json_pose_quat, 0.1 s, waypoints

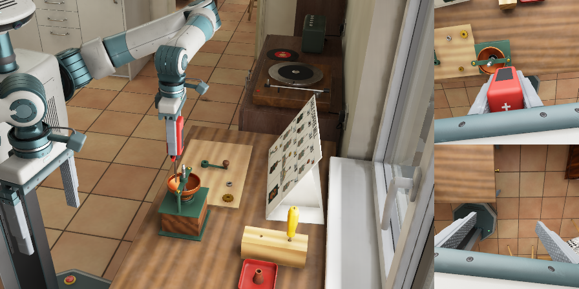R 449 -359 460, 0 0 -100, 0 -100 0, 128. L 463 141 337, 0 0 -100, 21 -98 -1, 42. Base. Camera 987 -892 1080, -30 79 -54, 93 36 1
{"right": {"position": [0.449, -0.359, 0.460], "rotation": [0.001, -1.000, 0.000, 0.001], "gripper": 0.128}, "left": {"position": [0.463, 0.141, 0.337], "rotation": [0.003, -0.994, -0.106, 0.002], "gripper": 0.042}, "base": [0.000, 0.000, 0.000]}

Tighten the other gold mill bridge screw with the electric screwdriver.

{"right": {"position": [0.448, -0.358, 0.460]}, "left": {"position": [0.470, 0.136, 0.338], "rotation": [0.000, -0.994, -0.106, -0.002], "gripper": 0.028}, "base": [0.000, 0.000, -0.001]}
